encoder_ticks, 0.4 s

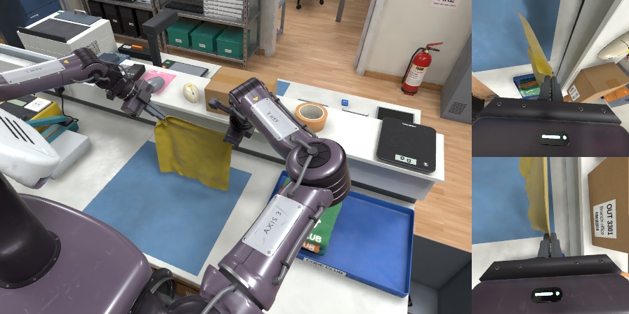R joints 105 18 -109 71 -51 13 56, 665 -7 295, 33 36 -87, 94 0 35, 2. L joints 112 49 -122 76 -40 34 -142, 660 249 305, 32 -52 -79, 93 5 35, 2. Torso joints 869. Base. Camera -15 -320 975, 64 28 -72, 40 -92 -1
3241,2258,808,2861,1468,2200,2688,2,3323,2608,655,2911,1589,2435,437,2,869,0,0,2048

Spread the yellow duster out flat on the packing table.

3218,2180,782,2714,1502,2186,2632,0,3281,2532,659,2807,1640,2393,426,5,869,0,0,2048
